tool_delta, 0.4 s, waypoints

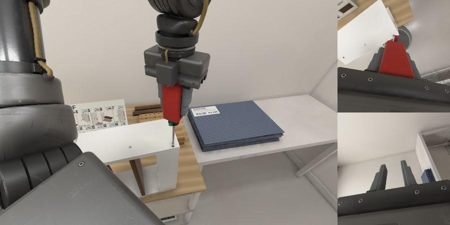R 603 376 -301, 73 0 69, 0 100 0, 32. L 13 207 253, 0 100 0, 88 0 -48, 42. Base. Head 38 42. Camera 696, 0 67 74, 100 0 0

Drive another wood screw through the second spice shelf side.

R500500501 L500500511500500501490
